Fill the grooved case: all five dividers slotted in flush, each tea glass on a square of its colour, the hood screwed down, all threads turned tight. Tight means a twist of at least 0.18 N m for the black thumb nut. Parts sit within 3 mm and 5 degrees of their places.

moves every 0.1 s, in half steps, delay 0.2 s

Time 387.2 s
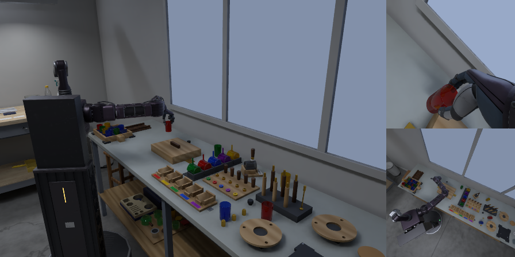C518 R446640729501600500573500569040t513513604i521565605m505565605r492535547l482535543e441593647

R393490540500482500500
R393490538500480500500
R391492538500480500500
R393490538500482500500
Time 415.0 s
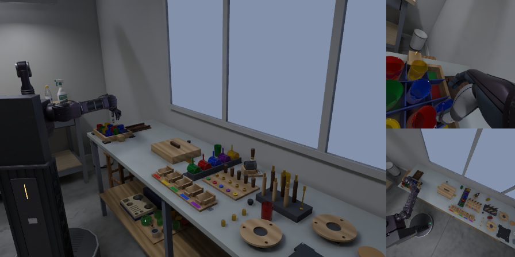C518 R347647779498600501519499598059t513504605i520575606m505575605r492533556l482532550e364591690

R602468467500510498500
R602468467500510500500
R602468467498510500500
R602466467500508498500
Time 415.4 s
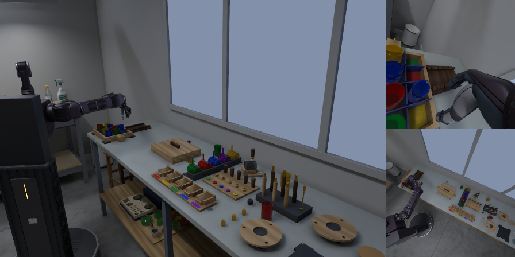C518 R369640773499600501525499597059t513504605i520575606m505575605r492533556l482532550e372589682

R600466467500508498500
R598468467500508498500
R586474472500508498500e508488487
R561480479500506498500e504490498
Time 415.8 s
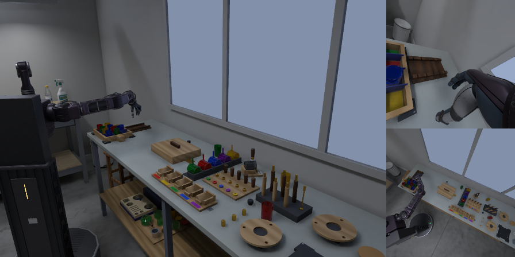C518 R390634766499600501531500595059t513504605i520575606m505575605r492533556l482532550e376588676

R534486488
R511494495500502500500
hold
hold
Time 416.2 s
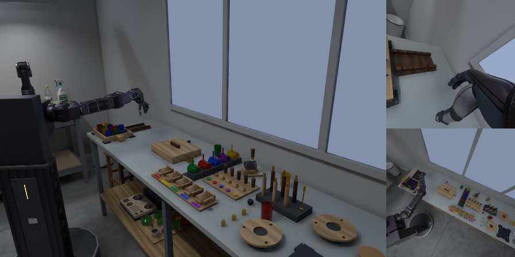C518 R401630763500600501534499594059t513504605i520575606m505575605r492533556l482532550e377587675

R498498498
hold
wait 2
B498498500
B496494499
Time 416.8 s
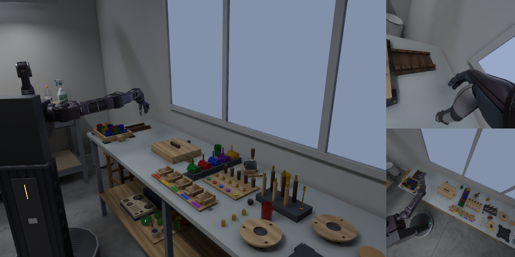C518 R402630763500600501534500594059t513504605i520575606m505575605r492533556l482532550e376587676

B492490497
R500500496500500500500 B489486496
B486482495
B483477495
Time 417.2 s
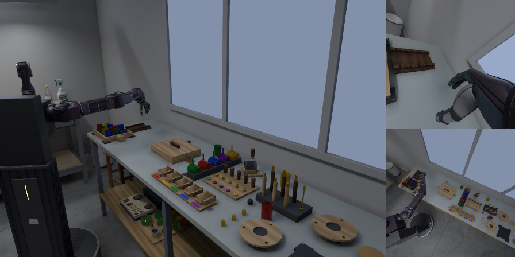C518 R405631760500600500535500594059t513504605i520575606m505575605r492533556l482532550e381587672

B480474494
B478470493
B475467491
B472464491
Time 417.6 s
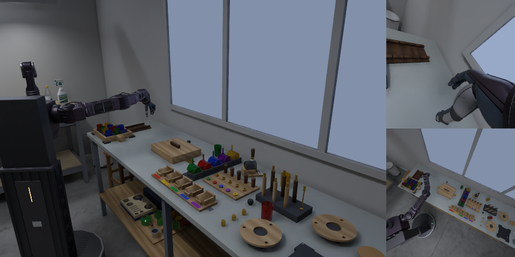C518 R419631750500600500536500593059t513504605i520575606m505575605r492533556l482532550e394587662

B469460490
B467457489
B465454488
B464452488
